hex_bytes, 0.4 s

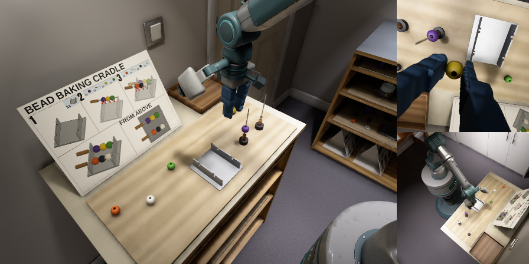R 82 477 556, -2 100 0, -75 -2 -66, 24. Camera 661, -1 71 71, 100 2 0

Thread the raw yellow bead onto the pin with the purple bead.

898548745800800800BF8
